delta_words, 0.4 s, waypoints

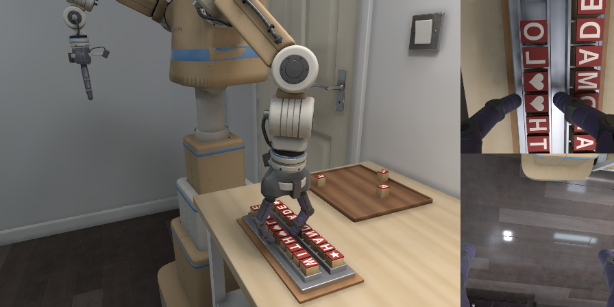R -487 144 1110, 0 100 0, 42 0 -91, 126, tips 0 -74 146, 0 74 147. L 82 352 535, -4 99 11, 94 0 35, 33, tips 0 25 146, 0 -24 147. Base. Camera 395, -2 33 94, 100 5 0

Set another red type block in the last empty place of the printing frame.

R right 0 tipaway 0 L right 1 up 27 away 1 tipaway 0 open 1t500499500i500500500 B500500500
